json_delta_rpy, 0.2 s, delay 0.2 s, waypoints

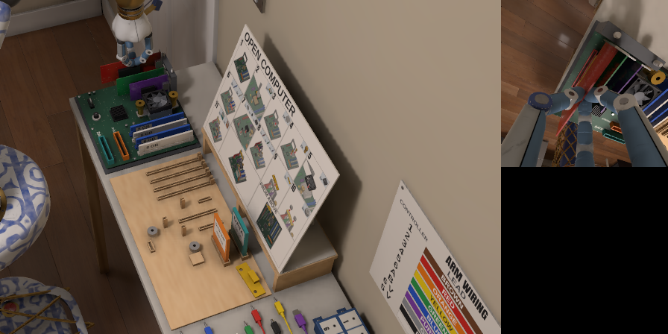R 518 298 107, 0 0 -100, 0 -100 0, 0, tips 0 -8 145, 5 4 145, -5 4 145. Base. Camera 121 -1083 1516, 29 55 -78, 91 -40 6

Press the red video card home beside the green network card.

{"arm": {"position": {"x": -0.6, "y": -0.8, "z": -13.9}, "rotation": {"roll": 0.2, "pitch": -0.2, "yaw": 0.0}, "grip": 0.19, "thumb": {"thumb_x": 0.0, "thumb_y": 23.4, "thumb_z": -16.2}, "index": {"index_x": -27.0, "index_y": -16.8, "index_z": -25.0}, "middle": {"middle_x": 26.9, "middle_y": -16.4, "middle_z": -24.0}}, "base": {"forward": 0.1, "left": -0.1, "turn_left": 0.0}}
